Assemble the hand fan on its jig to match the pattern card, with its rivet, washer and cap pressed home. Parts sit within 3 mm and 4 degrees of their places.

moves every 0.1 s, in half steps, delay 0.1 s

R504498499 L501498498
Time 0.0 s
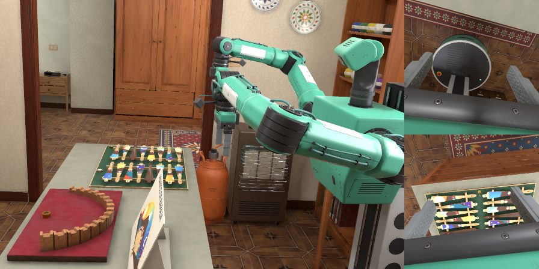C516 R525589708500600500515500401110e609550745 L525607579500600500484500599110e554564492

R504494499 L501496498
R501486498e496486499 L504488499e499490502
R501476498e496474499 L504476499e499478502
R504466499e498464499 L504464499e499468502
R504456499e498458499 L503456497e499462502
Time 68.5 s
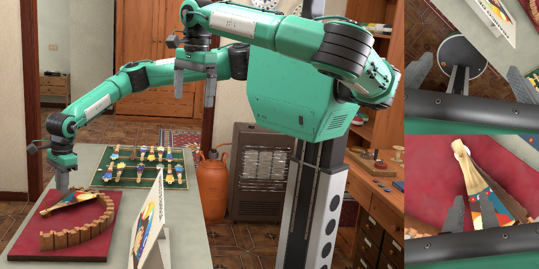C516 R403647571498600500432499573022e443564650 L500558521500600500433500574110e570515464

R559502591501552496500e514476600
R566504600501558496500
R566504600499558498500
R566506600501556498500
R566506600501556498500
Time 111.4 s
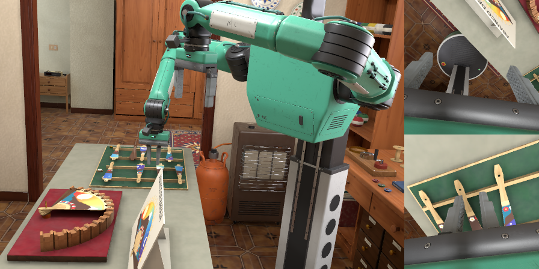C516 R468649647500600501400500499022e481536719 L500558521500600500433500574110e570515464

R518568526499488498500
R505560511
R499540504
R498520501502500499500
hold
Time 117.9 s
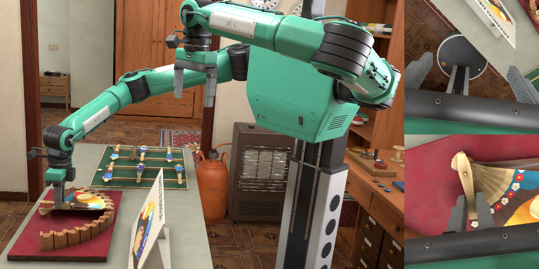C516 R402655556498600501500499600014e444572634 L500558521500600500433500574110e570515465

hold
R498510501
R498516501
R496518499
R496516499
hold
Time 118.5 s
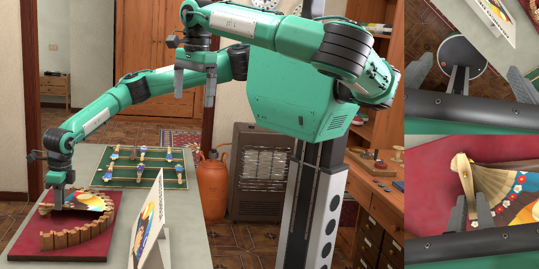C516 R402657556498600501500499600014e445573633 L500558521500600500433500574110e570515465

R498506501500500500510
R498504501500502500508
hold
hold
R498502501
R498490501
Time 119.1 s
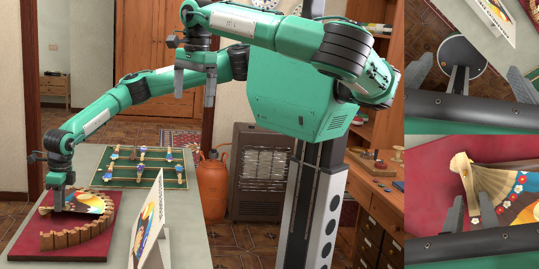C516 R402658556498600501500499600022e445573633 L500558521500600500433500574110e570515465

R496474501
R496458509e491470519
R498450523499504498500e489464534
R499468554499512498500
R502490587500520500500
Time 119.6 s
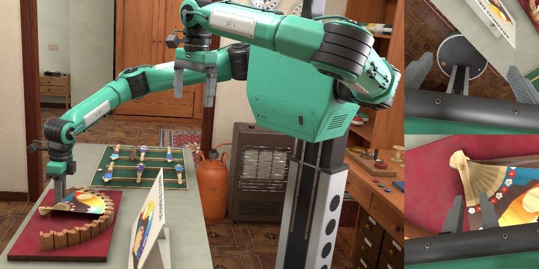C516 R403647560498600501503499600022e443567642 L500558521500600500433500574110e570515464

R502502610500526500500
R503504620499528498500
R504504626499528498500
R503504622499528498500
R502504624499530498500
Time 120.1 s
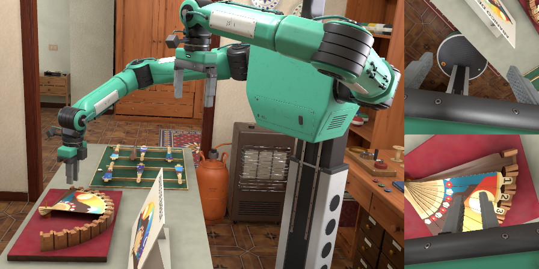C516 R404647592498600501528500596022e448562671 L500558521500600500433500574110e570515464

R503504626499530498500
R504504626499528498500
R504504624499528498500
R503506626502530499500
R502504624500530500500
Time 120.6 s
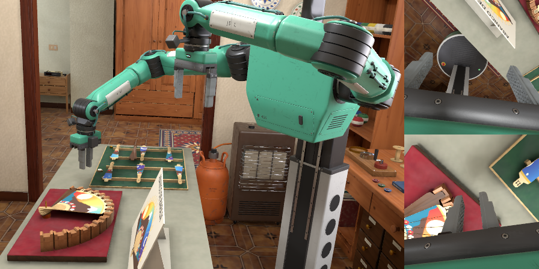C516 R406647627499600501554500584022e459554695 L500558521500600500433500574110e570515464

R502504624499528498500
R504504624499528498500
R504504624500528500500
R502504624500528500500
R502504624499528498500
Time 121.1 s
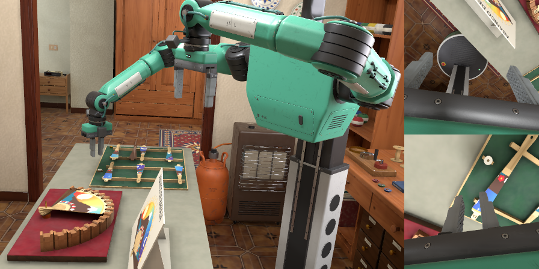C516 R408647661499600501575500566022e471543711 L500558521500600500433500574110e570515464

R502504624499530498500
R502504624502530499500
R503504626502528499500e540474532
R504504626500528500500e537478527
R502506624500528500500
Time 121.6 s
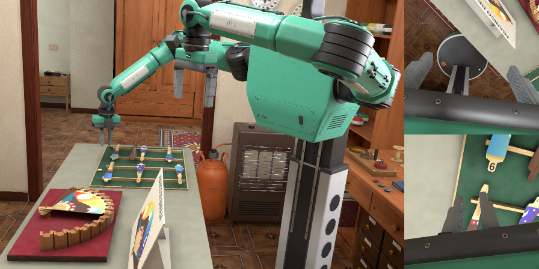C516 R410647696500600501590500543022e480536718 L500558521500600500433500574110e570515464

R503506626500528500500
R502504624500528500500
R504510624502528499500
R502522610500526500500
R500546581500520500500
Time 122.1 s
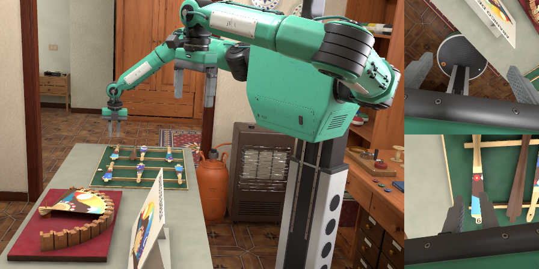C516 R412648730500600501599500517022e481536718 L500558521500600500433500574110e570515464

R500564550502512499500
R498560523
R498544509
R499522502
R498510501
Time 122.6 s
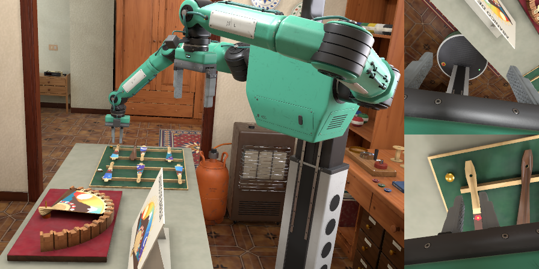C516 R412660740500600501600500509022e474544713 L500558521500600500433500574110e570515464

hold
hold
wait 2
R496504501
hold
R496506501
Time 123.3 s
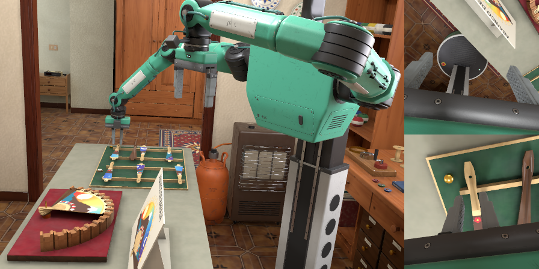C516 R412660740500600501600500509022e474544713 L500558521500600500433500574110e570515464

hold
hold
R497504503
R499510496
R502522485
R503532482
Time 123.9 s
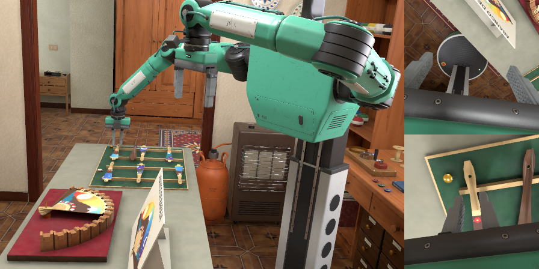C516 R413662738500600501600500509022e473544713 L500558521500600500433500574110e570515464

R501536489
R499530496
hold
R498506501500502500477
hold
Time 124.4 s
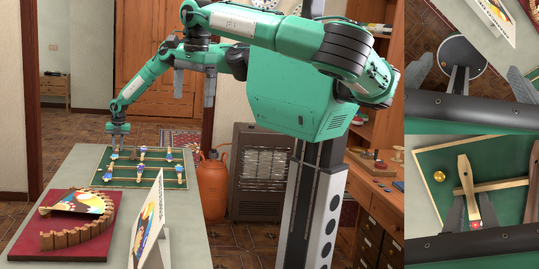C516 R413667737500600501600500509015e472547711 L500558521500600500433500574110e570515464

R496504501
hold
R496498501
R496486501
R498460501
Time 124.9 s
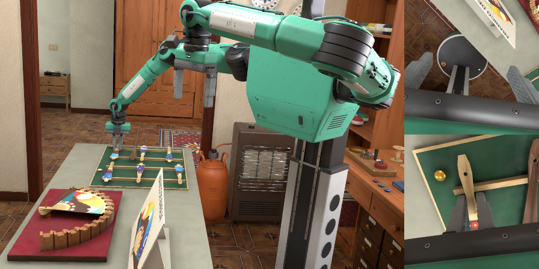C516 R413665737500600502600500509014e472545712 L500558521500600500433500574110e570515464

R498432499498498501500
R496420485498496499500e558446544
R495428460499492498500
R493450431500486500500
R491476403500480500500
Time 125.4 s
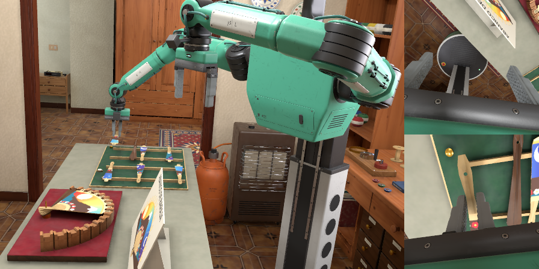C516 R413646728499600501599500515014e483534720 L500558521500600500433500574110e570515464

R490494384499476498500
R489502380499476498500
R489504380500476500500
R491504380500476500500
R491504380499476498500
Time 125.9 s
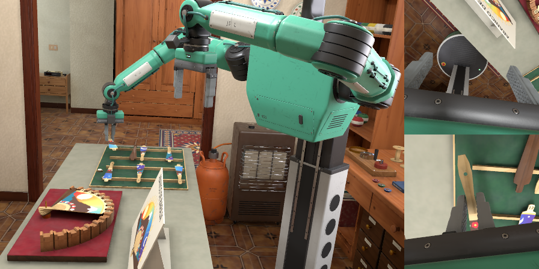C516 R410645695499600502593500537014e480535718 L500558521500600500433500574110e570515464

R491504382499476498500
R491504380498474501500
R489504380498476501500
R489504380500476500500
R489504380500476500500
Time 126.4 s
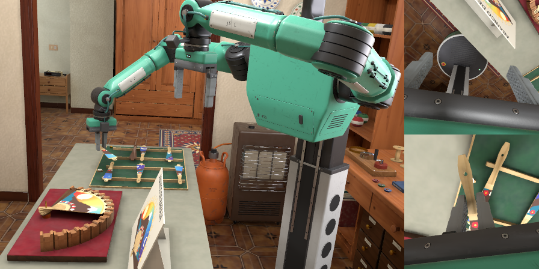C516 R408645661499600501581500558014e470544710 L500558521500600500433500574110e570515464

R491504380500476500500
R491504380500476500500
R489504380500476500500e454528442
R488504379500474500500e455526436
R488502379500474500500
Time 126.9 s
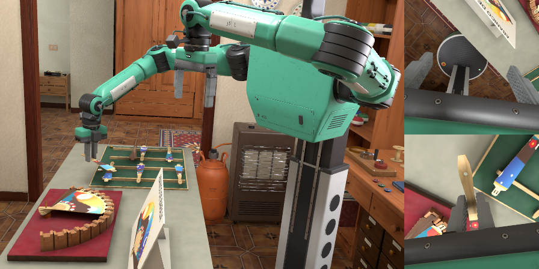C516 R406645627498600501565500576014e458554694 L500558521500600500433500574110e570515464

R491506382502476499500
R491502382500476500500
R491502380500476500500
R489504380500476500500
R490504378500476500500
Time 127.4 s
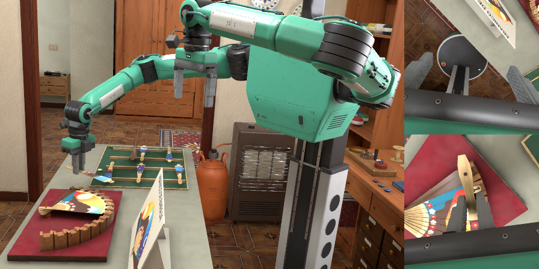C516 R404645594499600502546499589014e447562670 L500558521500600500433500574110e570515464

R488504379500476500500
R488502379501476502500
R491504382499476502500
R491504388498476501500
R491510409500480500500
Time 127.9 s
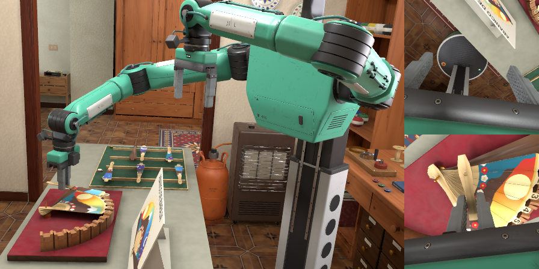C516 R402645561498600501524499597014e443568641 L500558521500600500433500574110e570515464

R492524436501488502500
R494534464500494500500
R496536487
R495528497
hold
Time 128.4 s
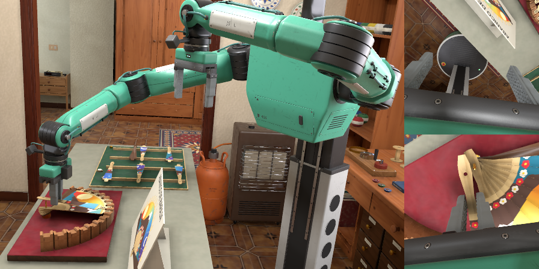C516 R401652551498600502518498598014e445572629 L500558521500600500433500574110e570515465

hold
hold
R498504501
hold
R498506509
R499506517
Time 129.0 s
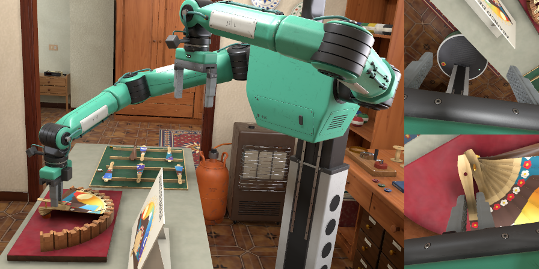C516 R402652552498600502518498598014e445572630 L500558521500600500433500574110e570515464

R498506515
R498506509
R499510502
R498512501
R496514501
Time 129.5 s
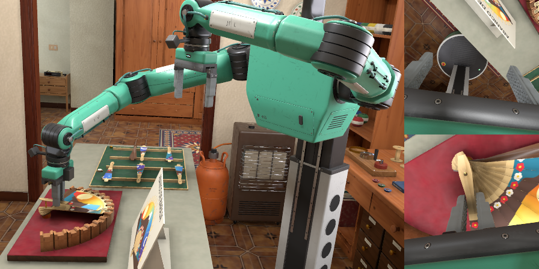C516 R402653554498600502518499598014e445572632 L500558521500600500433500574110e570515464

R496514501
hold
hold
hold
R498514501
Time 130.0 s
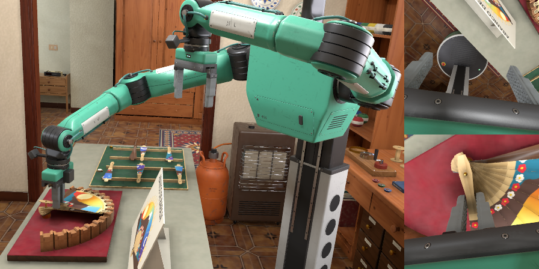C516 R402655554498600502518499598014e445573632 L500558521500600500433500574110e570515464

R498522501
R496518501
R498510501500500500510
R498506501500500500508
hold
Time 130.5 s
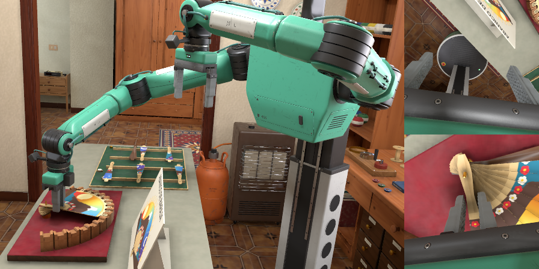C516 R402657555498600502517499599024e445574631 L500558521500600500433500574110e570515465

R496504499
R496502499
R496490499
R498476501e492478509
R504460507499496498500
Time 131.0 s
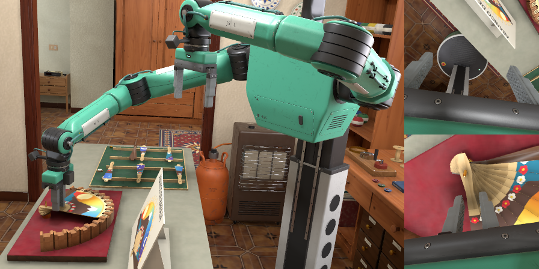C516 R402654555498600502517499598022e444572632 L500558521500600500433500574110e570515464

R513454517499490498500
R531468537499480498500
R550488561502468499500
R566500577502460499500
R576504586499454498500
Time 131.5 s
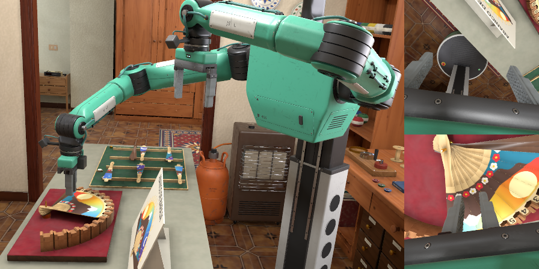C516 R413646567498600502494498600022e444566651 L500558521500600500433500574110e570515464

R582506591501452496500
R582506591501452498500
R580506590501452498500e524474591
R578506590501452498500e527468588
R578506590499452498500
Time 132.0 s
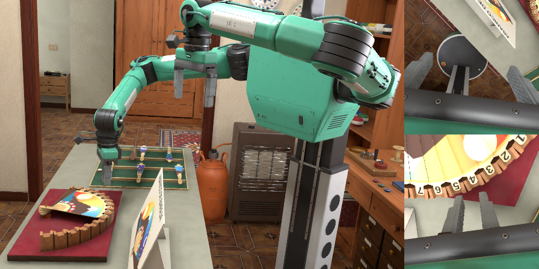C516 R436647592498600501450498587022e450560678 L500558521500600500433500574110e570515464

R580506592499452496500
R580504590501452498500
R580504590501452498500
R580506590501454498500
R580506592501452498500
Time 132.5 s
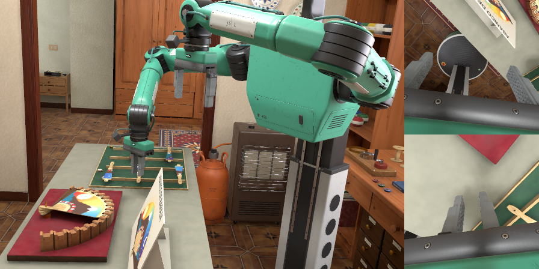C516 R459647617499600501417499556022e462552700 L500558521500600500433500574110e570515464

R577504588499452498500
R578504590499454498500
R577502588499454498500
R577504588499454498500e562448551
R571514582501456498500
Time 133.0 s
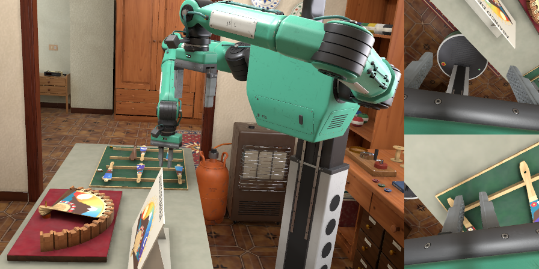C516 R481647642500600500401500513022e478538717 L500558521500600500433500574110e570515464

R562528572499462498500
R543550550499474498500
R522566527501486498500
R505560511502494499500
R499540502
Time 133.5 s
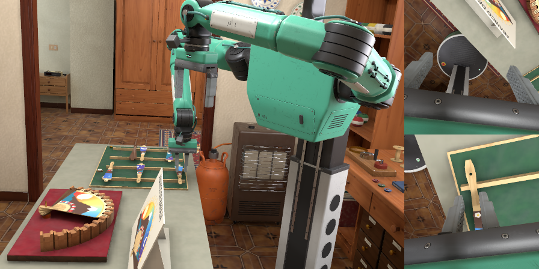C516 R492659654501600501400501491022e478538717 L500558521500600500433500574110e570515464

R498520501
hold
hold
hold
hold
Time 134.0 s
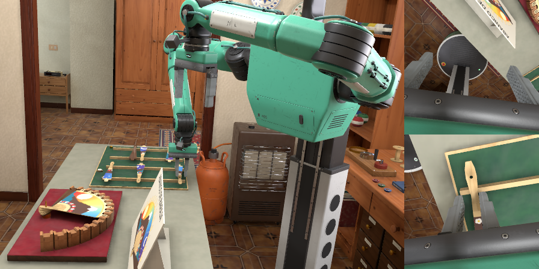C516 R492662654500600501400500491022e477540716 L500558521500600500433500574110e570515464

hold
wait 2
R496500501
hold
R498502499
hold
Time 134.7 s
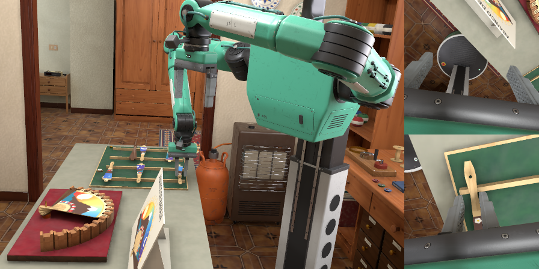C516 R492661654500600501400500491022e477539716 L500558521500600500433500574110e570515464

R495508505
R490516517
R491522521
R494528514
R495526505
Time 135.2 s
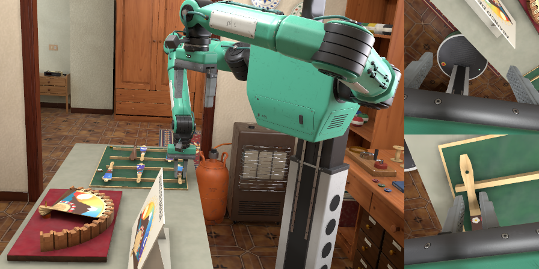C516 R491666657500600501400500491022e476540715 L500558521500600500433500574110e570515464

hold
R498504501499500498477
hold
R496502501
hold
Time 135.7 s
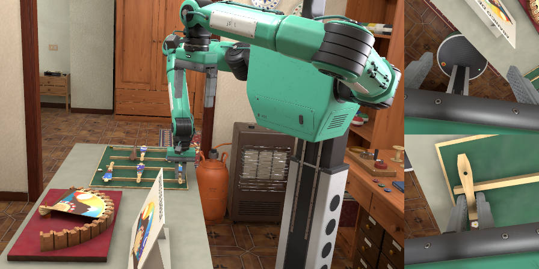C516 R491667657501600501400501491014e475541715 L500558521500600500433500574110e570515464

R496494501
R496480501
R496456499500502500500
R495426497
R485416483500508500500e554452535
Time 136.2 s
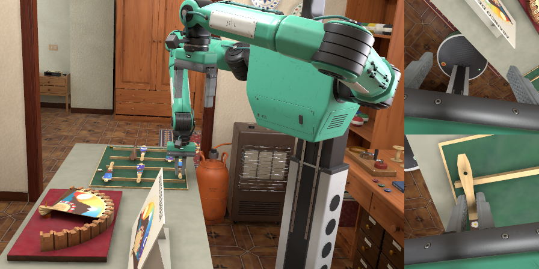C516 R491656657501600501400501492014e481533719 L500558521500600500433500574110e570515464

R466426462500520500500e533476520
R445450439500532500500e495512495
R427480419502544499500e458548477
R414498404502550499500
R414502402501552502500
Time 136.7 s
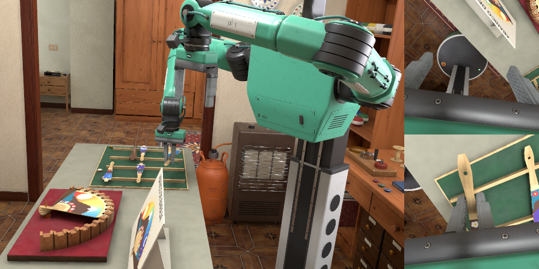C516 R475645638501600501403501525014e477540716 L500558521500600500433500574110e570515464

R416502403501552502500
R416502401501552502500
R416502403501552502500
R415502406499552502500
R414502404499550502500e448534419
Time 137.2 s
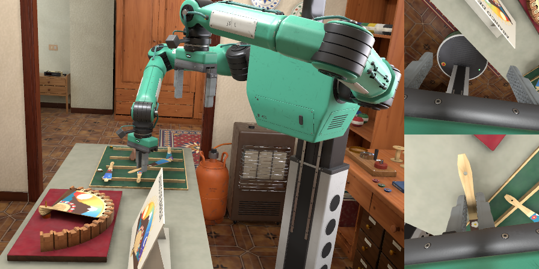C516 R453645612500600502428499569014e459554696 L500558521500600500433500574110e570515464

R414502402500552500500e450532412
R416502401500552500500e455532409
R416504403501552502500e462528409
R414502404499552502500e467526405
R414502404499552502500e472524400
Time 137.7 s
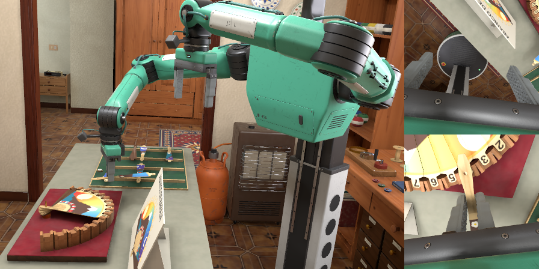C516 R430645584500600502471498596014e447562670 L500558521500600500433500574110e570515464

R414502404501552502500e477522396
R416504403501550502500e482518391
R416504403499550502500e487514387
R417504407499550504500
R431512424501542504500
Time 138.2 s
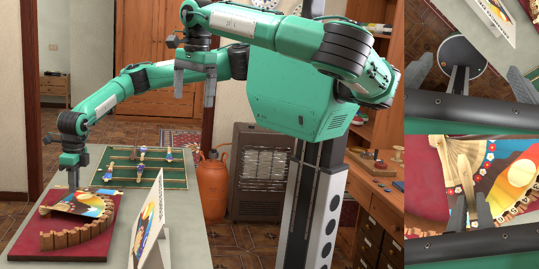C516 R408644557500600502520498598014e443568639 L500558521500600500433500574110e570515464

R449524446501528502500
R468534469499516502500
R485538492
R492532502
hold
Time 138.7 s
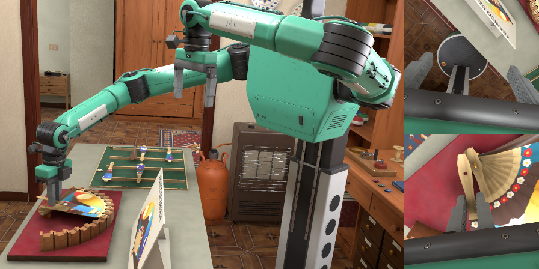C516 R401651550498600502534499594014e445572626 L500558521500600500433500574110e570515465

R498508499500500500500
R498504499
hold
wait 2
R498506501
hold
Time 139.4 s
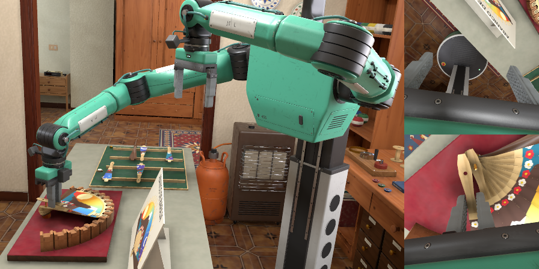C516 R401652549498600502534499594014e445572626 L500558521500600500433500574110e570515464

hold
hold
R500506508
R502508516
R502508516
